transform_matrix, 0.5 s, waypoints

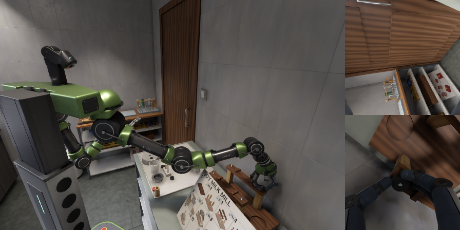R 379 -892 171, 0 0 -100, -11 99 0, 23, tips 0 -26 143, 12 6 142, -12 23 146. L 598 58 191, 90 -28 -33, -30 14 -94, 126, tips 0 103 127, 12 -102 129, -12 -102 129. Base. Camera -381 -786 805, 83 43 -36, 46 -89 -1
right matrix: -0.994 -0.110 0.000 0.379 -0.110 0.994 -0.004 -0.892 0.000 -0.004 -1.000 0.171; gripper: 0.023; thumb: 0.000 -0.026 0.143; index: 0.012 0.006 0.142; middle: -0.012 0.023 0.146
left matrix: -0.313 -0.301 0.901 0.598 -0.949 0.137 -0.284 0.058 -0.038 -0.944 -0.328 0.191; gripper: 0.126; thumb: 0.000 0.103 0.127; index: 0.012 -0.102 0.129; middle: -0.012 -0.102 0.129
base: 0.000 0.000 0.000

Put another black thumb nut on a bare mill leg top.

right matrix: -0.994 -0.105 0.001 0.385 -0.105 0.994 -0.004 -0.896 0.000 -0.004 -1.000 0.172; gripper: 0.030; thumb: 0.000 -0.031 0.146; index: 0.012 0.015 0.146; middle: -0.012 0.017 0.146
left matrix: -0.313 -0.301 0.901 0.598 -0.949 0.136 -0.284 0.057 -0.037 -0.944 -0.328 0.191
base: 0.000 0.000 -0.001
